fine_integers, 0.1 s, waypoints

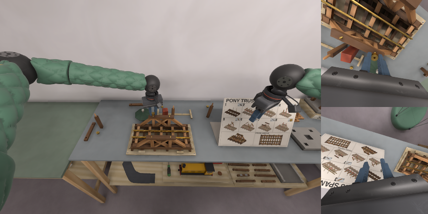R 545 -428 1163, 0 0 -100, -48 87 0, 34. L 679 59 1040, 0 0 -100, -26 96 0, 19. Base. Head 1 43. Camera 146 -2 1598, 73 2 -69, 3 -100 0
54490,-42791,116253,7849,-30394,47,3393,67938,5890,103977,-4188,31129,27,1882,0,0,0,252,7499

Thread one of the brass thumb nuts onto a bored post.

54479,-42839,116234,7851,-30397,43,3393,67808,5892,103612,-4098,31219,-36,0,0,-1,1,226,7494
